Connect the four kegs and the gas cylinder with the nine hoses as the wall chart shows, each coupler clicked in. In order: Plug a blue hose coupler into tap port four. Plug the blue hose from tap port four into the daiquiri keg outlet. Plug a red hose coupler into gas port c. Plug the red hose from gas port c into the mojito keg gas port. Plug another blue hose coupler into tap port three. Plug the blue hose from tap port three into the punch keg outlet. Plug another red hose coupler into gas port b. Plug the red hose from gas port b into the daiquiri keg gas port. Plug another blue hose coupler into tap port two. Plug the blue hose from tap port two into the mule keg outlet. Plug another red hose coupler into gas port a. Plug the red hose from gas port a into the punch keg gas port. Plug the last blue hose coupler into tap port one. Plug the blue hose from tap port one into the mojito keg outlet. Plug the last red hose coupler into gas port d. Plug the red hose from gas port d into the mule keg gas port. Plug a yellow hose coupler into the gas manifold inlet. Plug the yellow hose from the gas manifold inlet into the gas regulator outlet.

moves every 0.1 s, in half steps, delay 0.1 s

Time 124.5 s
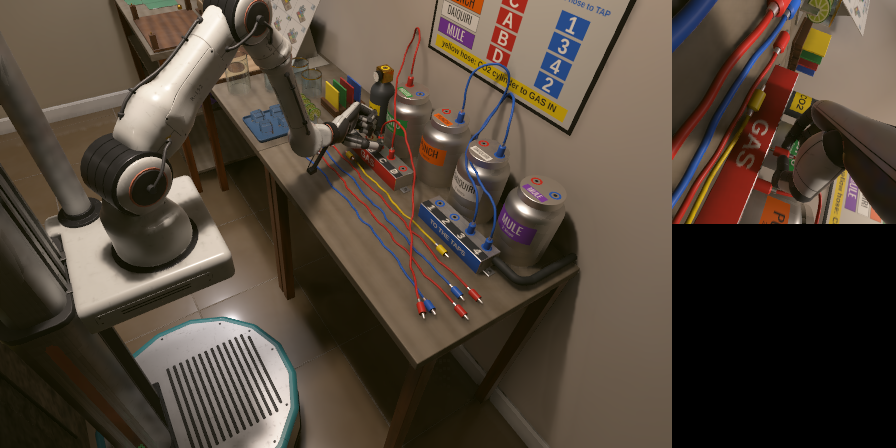C546 R542694530595530504497497600002t525550654i527581657m509565589r486562579l469560571e458577460

R499504496t502515493i502484491
R499506496
R499510493
R499512493
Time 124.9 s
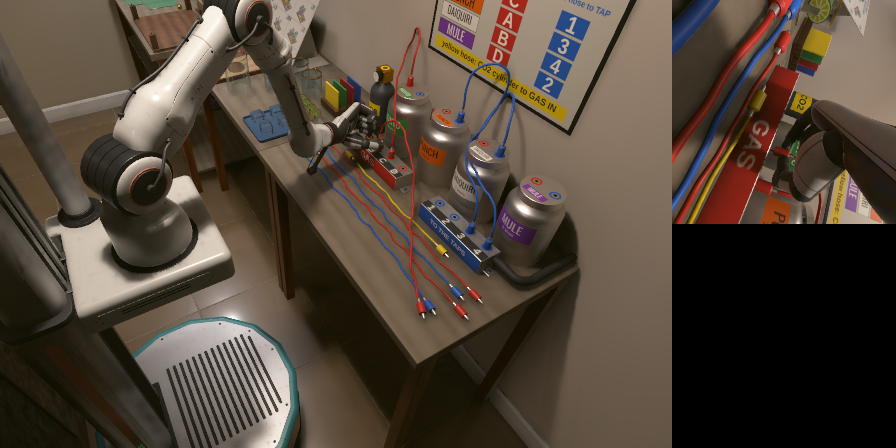C546 R542695530595530504497497600002t524550653i526581657m509565589r486562579l469560571e458578460

R499512493
R499514493500500500500
R500518490
R500522490
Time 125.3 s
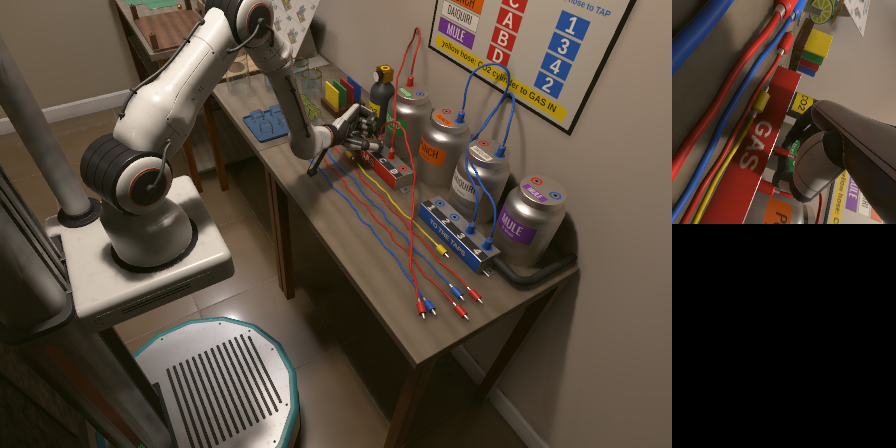C546 R543696530595530504496496600001t523550653i526581656m509565589r486562579l469560571e459579460

R500526490
R500524490
R500520490
R500520490
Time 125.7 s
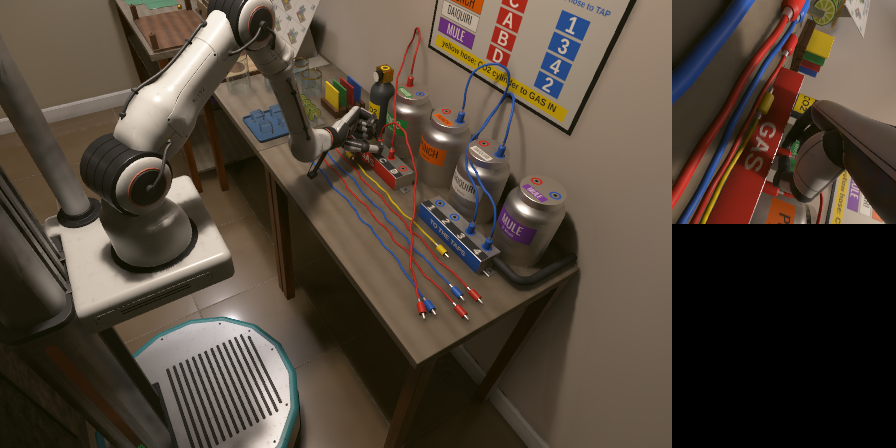C546 R543697530595530505496496600001t522550653i526581656m509564589r486562579l469560571e459580461

hold
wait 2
R501510494t503510497i502489495
R499500498t501502499i501497499
R496500498t500499500i500501500
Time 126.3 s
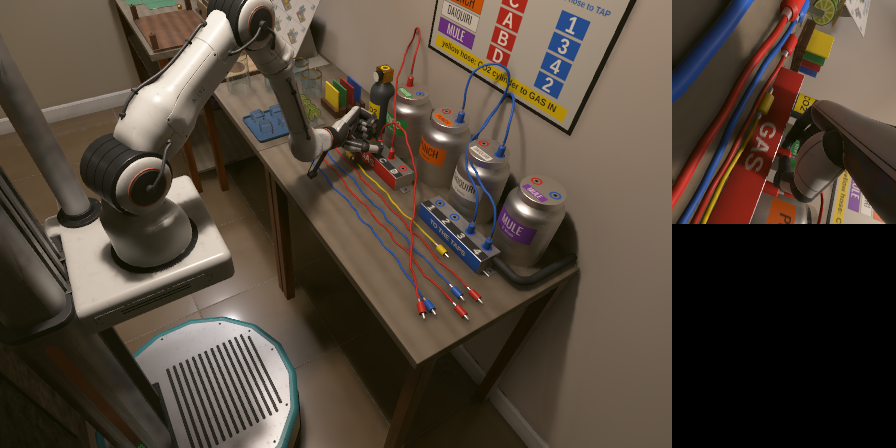C546 R542697530595531504497497600002t522549653i526581657m509565589r486562579l469560571e459580461

R490498498i500501500
R479496496t500499499i500502499
R467492494501500502500t500498499i500502499
R458486477505502516500t501494501i499508500m500499504r500499502l500499502
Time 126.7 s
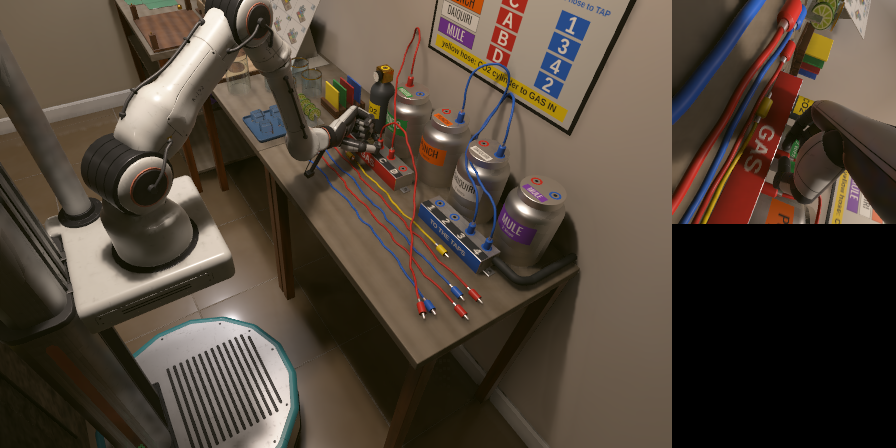C546 R538697530595531504497497600005t522548652i526584656m509565589r486562579l469560571e457578461

R453482458511506532500m500499508r500495505l501497507
R450476440519512549500t502497502m500499508r500498507l501498505
R449476430524518558500m499500509r500496507l501498508
R455476425523524561500t501500501m499499507r500499509l500500505
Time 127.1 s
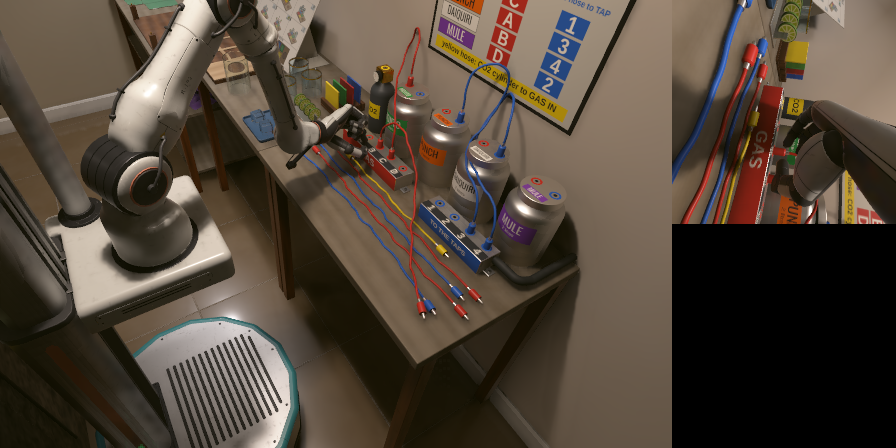C546 R527694519580559504507484598013t524543654i525591657m509563598r486558586l469557578e451563450

R464480424523530561500m500499506
R473482422522534559500m500499504l500500502
R480484421521538558500r500500502
R491484422519542556500r500500501l501499502
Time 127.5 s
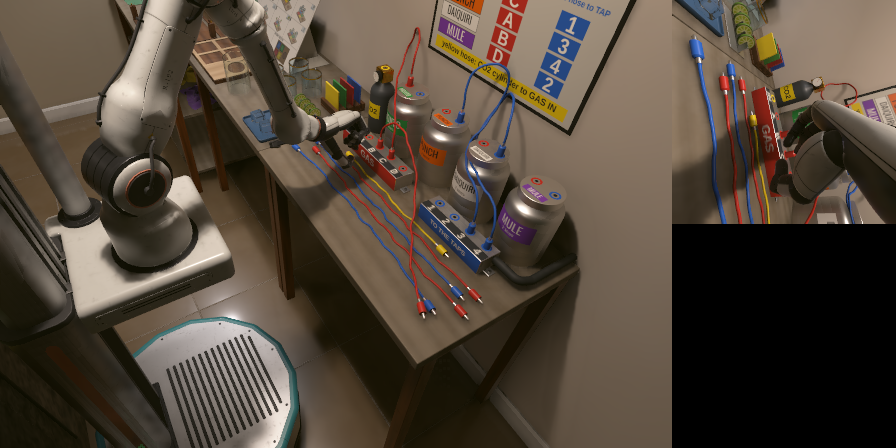C546 R518692502548587502538477589013t524543655i525591657m509562605r486557593l469557583e446550435

R500486426517546550500
R507488425516550549500
R511490427516552546500l500499501
R516492433515556544500
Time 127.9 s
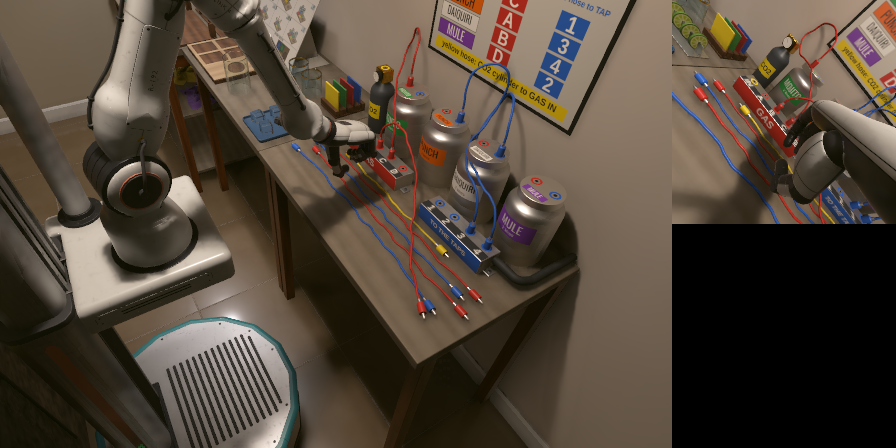C546 R517691487515599504573486567013t524543655i525591657m509562605r486557594l470556584e443545424

R518494437517560543500
R520494442516560539500
R520494442514560537500
R518496449515556534500
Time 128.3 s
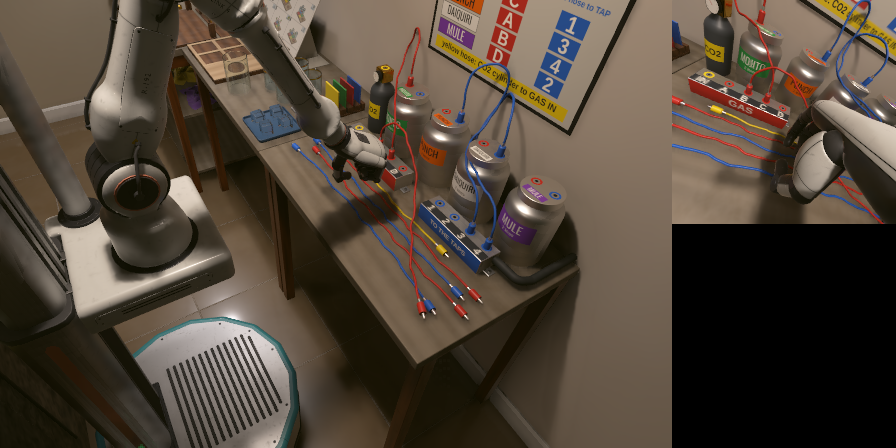C546 R519690476488598516596507527013t524543655i525591657m509562605r486557594l469555585e443544419

R521498450514554530500
R521500447512556531500
R523498446511560532500
R525498442511564532500
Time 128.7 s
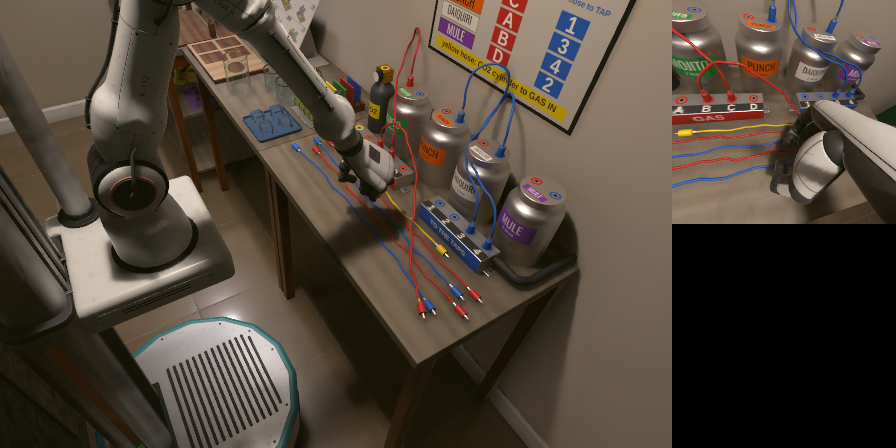C546 R522689468476591535595530488013t524543655i525591657m509562605r486557594l469555585e446544416

R524496440509566534500
R524496440504564533500
R525496442498562532500
R525496439495562529500
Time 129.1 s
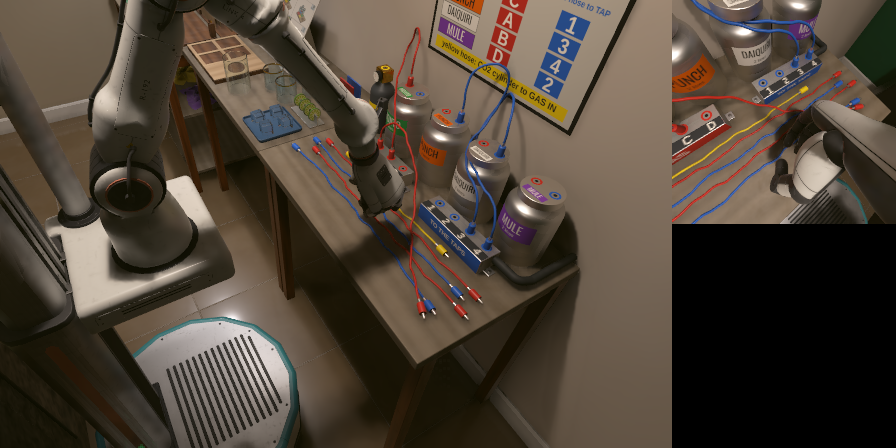C546 R528688456476582552568552449013t524543655i525591657m509562605r486557594l469555585e449545413

R525494439493564529500
R525494442489562527500
R526496440484564525500
R525496442482564522500
